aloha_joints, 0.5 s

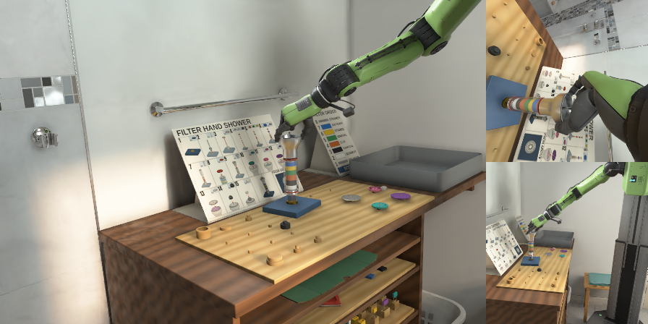R joints -21 57 95 -44 23, 401 -576 228, 0 -66 -75, 100 0 0, 41, tips 15 9 124, 15 86 125, 7 44 70, -10 41 61. Torso joints 929. Base. Camera 877 575 427, -27 -94 -21, -96 29 -6
[-0.372, 1.001, 1.663, -0.768, 0.395, 0.43, 0.015, 0.009, 0.124, 0.015, 0.086, 0.125, 0.007, 0.044, 0.070, -0.010, 0.041, 0.061, 0.929, 0.000, 0.000, 0.000]

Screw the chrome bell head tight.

[0.038, 0.787, 1.496, -1.392, 0.688, 0.27, 0.016, 0.026, 0.123, 0.016, 0.067, 0.124, 0.007, 0.044, 0.065, -0.010, 0.042, 0.057, 0.929, 0.000, 0.000, 0.000]
